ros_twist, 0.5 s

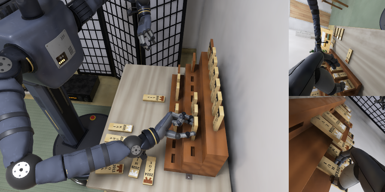R 702 -88 967, 97 23 -1, -23 97 -2, 30, tips 15 25 124, 23 70 125, 7 70 125, -10 42 56, -22 41 51. L 407 303 997, 54 -6 -84, 10 99 0, 44, tips 15 -17 124, 24 -76 125, 7 -76 125, -9 -40 66, -21 -39 59. Base. Camera 708 -489 1585, -27 60 -76, 93 36 -5

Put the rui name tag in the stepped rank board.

right_twist: {linear: {x: 0.000, y: 0.000, z: -0.020}, angular: {x: 0.00, y: 0.00, z: 0.00}}
right_gripper: {position: 0.015}
right_thumb: {thumb_x: 0.000, thumb_y: 0.000, thumb_z: 0.000}
right_index: {index_x: 0.000, index_y: 0.000, index_z: 0.000}
right_middle: {middle_x: 0.000, middle_y: 0.000, middle_z: 0.000}
right_ring: {ring_x: 0.000, ring_y: 0.000, ring_z: 0.000}
right_little: {little_x: 0.000, little_y: 0.000, little_z: 0.000}
left_twist: {linear: {x: 0.000, y: 0.000, z: 0.000}, angular: {x: 0.00, y: 0.00, z: 0.00}}
left_gripper: {position: 0.044}
left_thumb: {thumb_x: 0.000, thumb_y: 0.000, thumb_z: 0.000}
left_index: {index_x: 0.000, index_y: 0.000, index_z: 0.000}
left_middle: {middle_x: 0.000, middle_y: 0.000, middle_z: 0.000}
left_ring: {ring_x: 0.000, ring_y: 0.000, ring_z: 0.000}
left_little: {little_x: 0.000, little_y: 0.000, little_z: 0.000}
cmd_vel: {linear: {x: 0.000, y: 0.000}, angular: {z: 0.000}}
